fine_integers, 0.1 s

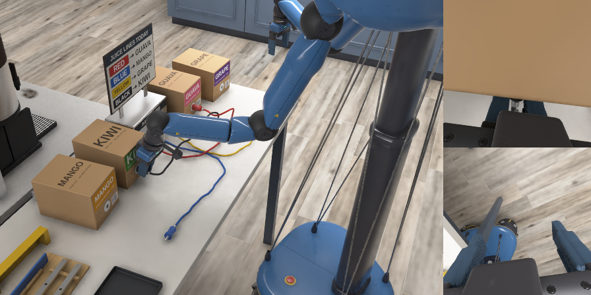R 568 -378 121, 0 0 -100, 0 -100 0, 94. L 485 528 45, 29 6 -95, 21 -98 0, 22. Base. Camera -502 1379 1133, 49 -62 -61, -78 -63 2
56783,-37834,12127,31414,0,-11,9400,48483,52768,4497,-30573,-3174,-4684,2219,0,0,0

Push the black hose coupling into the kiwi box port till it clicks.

56783,-37842,12124,31415,0,-5,9400,48464,52679,4480,-30582,-3118,-4742,0,-27,-10,2
